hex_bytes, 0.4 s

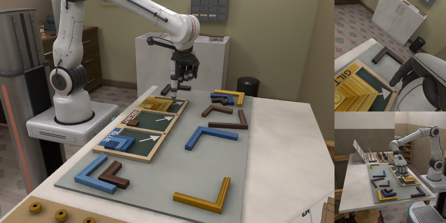R 37 377 1025, -8 100 -1, 18 2 98, 52, tips 21 16 177, 21 116 178, 9 62 105, -14 57 93, -30 55 85. Base. Camera 472, 0 42 91, 100 0 0

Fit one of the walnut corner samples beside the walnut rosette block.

2DEA6D7E67FE777586B2A80183B8008007E7800800800800800800800800800800800800800
